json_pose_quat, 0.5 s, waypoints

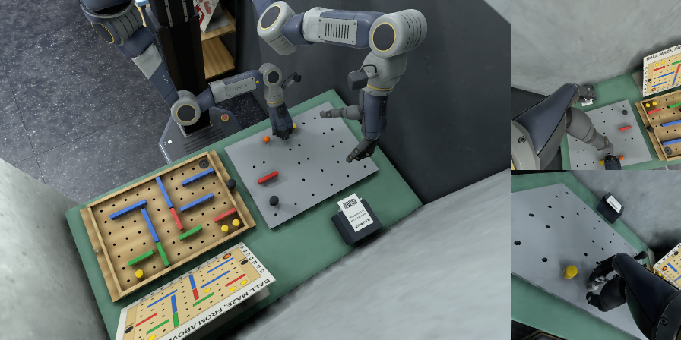R 406 177 45, -1 0 -100, 100 -2 -1, 23, tips 15 26 124, 24 63 125, 6 64 125, -10 40 66, -21 40 60. L 648 98 464, -30 -29 -91, -93 -13 34, 96, tips 15 12 123, 21 -106 124, 4 -106 125, -13 -107 122, -28 -104 102. Base. Camera 808 -269 1035, -29 26 -92, 50 86 8
{"right": {"position": [0.406, 0.177, 0.045], "rotation": [0.001, -0.715, -0.700, 0.003], "gripper": 0.023, "thumb": [0.015, 0.026, 0.124], "index": [0.024, 0.063, 0.125], "middle": [0.006, 0.064, 0.125], "ring": [-0.010, 0.040, 0.066], "little": [-0.021, 0.040, 0.060]}, "left": {"position": [0.648, 0.098, 0.464], "rotation": [0.213, 0.750, -0.626, -0.020], "gripper": 0.096, "thumb": [0.015, 0.012, 0.123], "index": [0.021, -0.106, 0.124], "middle": [0.004, -0.106, 0.125], "ring": [-0.013, -0.107, 0.122], "little": [-0.028, -0.104, 0.102]}, "base": [0.000, 0.000, 0.000]}

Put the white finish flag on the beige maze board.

{"right": {"position": [0.406, 0.177, 0.043], "rotation": [-0.003, -0.715, -0.699, -0.001], "gripper": 0.008, "thumb": [0.015, 0.032, 0.124], "index": [0.024, 0.053, 0.126], "middle": [0.006, 0.057, 0.125], "little": [-0.021, 0.040, 0.059]}, "left": {"rotation": [0.212, 0.751, -0.625, -0.018]}, "base": [0.000, -0.001, 0.000]}
